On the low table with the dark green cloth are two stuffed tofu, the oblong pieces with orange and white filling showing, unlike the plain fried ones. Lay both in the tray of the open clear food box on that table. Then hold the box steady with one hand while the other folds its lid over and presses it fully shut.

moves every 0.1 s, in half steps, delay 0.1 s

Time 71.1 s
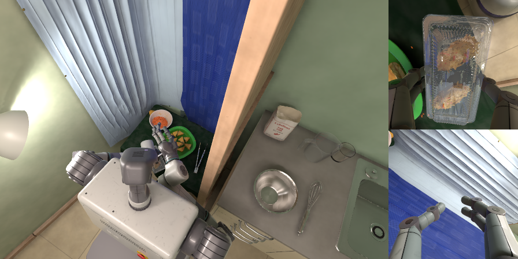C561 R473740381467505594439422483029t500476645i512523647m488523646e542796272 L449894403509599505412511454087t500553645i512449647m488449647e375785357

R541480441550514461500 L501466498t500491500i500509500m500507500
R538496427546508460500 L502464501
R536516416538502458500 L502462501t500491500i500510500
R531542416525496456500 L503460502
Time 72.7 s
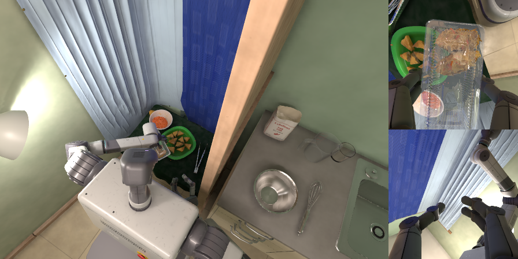C561 R495767328466480592420557482029t500476645i512523647m488523646e583755215 L456858415509599506415511448083t500551645i512451646m488453646e369777365

R524502458527522449500 L528472546500484500500
R530514460521526447500 L530472547500484500500
R536526461517528447500 L530472547500486500500
R540540459510528445500 L529472544500486500500
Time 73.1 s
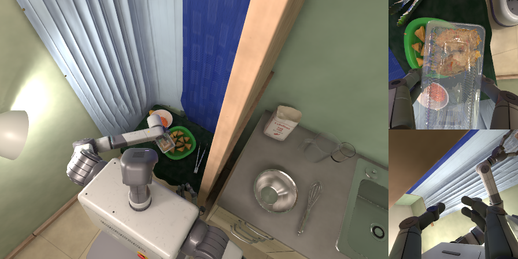C561 R501768320472476593446584505029t500476645i512523647m488523646e585747212 L463853425508599507421511439083t500551645i512451646m488453646e377778369

R545554455503528443500 L530472547500486500500
R546562449494524445500 L530474547500486500500
R549570441489520446500 L530472547501486498500
R550572435484514450500 L528472546501486498500
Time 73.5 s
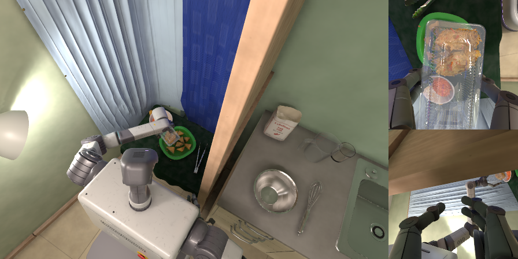C561 R511780310481485597484598512029t500476645i512523647m488523646e587739210 L469848435507599507428510432083t500551645i512451646m488453646e386779374

R549572429478508451500 L526474545500488500500
R549566429475502456500 L527476540500488500500
R551566426474500458500 L525476539500488500500
R552560428474500463500 L519480533501490498500
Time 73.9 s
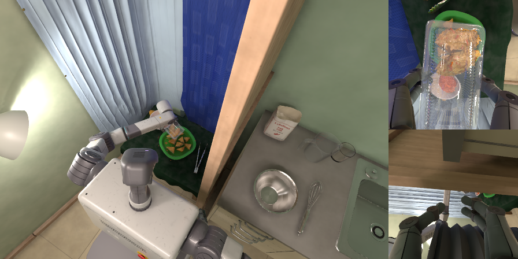C561 R522795296483506598518598497029t500476645i512523647m488523646e592727212 L475844444507599508435510425083t500551645i512451646m488453646e395778378

R554558428472498461500 L515482526501492498500
R548548438475498468500 L510486518502494501500
R537534452480498476500 L509488515500496500500
R522520472488498485500 L507492511500496500500
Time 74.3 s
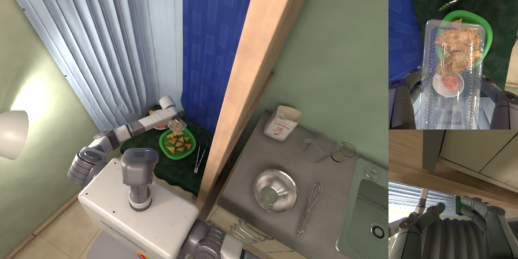C561 R532807282486527595542589481029t500476645i512523647m488523646e596717218 L478841449506599509439511422083t500551645i512451646m488453646e401777381

R510508487
hold
hold
hold
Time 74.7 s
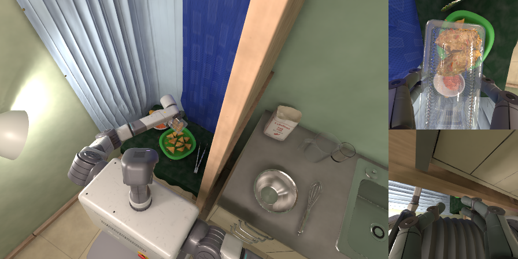C561 R535810280486531594546586478029t500476645i512523647m488523646e597715219 L479840450506599509440511421083t500551645i512451646m488453646e403776381

hold
hold
R496498502 L496498500
hold
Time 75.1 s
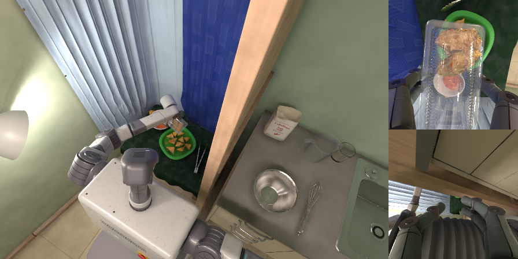C561 R535810280486531594546586478029t500476645i512523647m488523646e597715219 L479840450506599509440511421083t500551645i512451646m488453646e403776381

hold
L498496499
hold
hold
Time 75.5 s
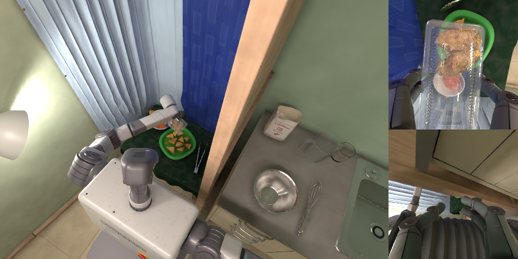C561 R534810280486531594546586478029t500476645i512523647m488523646e597715219 L479841450506599509440511421083t500551645i512451646m488453646e403776381

hold
hold
R497498501 L498498499
R496504500e501508503 L498506499e503510502
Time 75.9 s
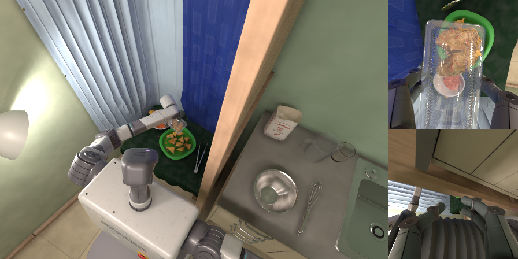C561 R534810280486531594546586478029t500476645i512523647m488523646e597715219 L479841450506599509440511421083t500551645i512451646m488453646e403776381

R497516498e503522507 L497520498e504528500
R498532499e508536514 L498538496497500501500e506552499
R500544500498500499500e509548515 L499548497e506566499
R499554502e509558515 L498556499e506572499
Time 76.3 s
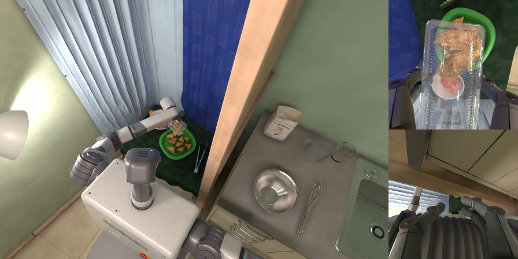C561 R534815280486532594546586478029t500476645i512523647m488523646e597720220 L478847450506600508440510421083t500551645i512451646m488453646e403781381

R497554501e508560514 L498554499e504570498
R497546498e509556515 L498546499e502564501
R498536499500500500500e512548522 L498538499e500560504
R498538499e512548522 L498538499e501560506
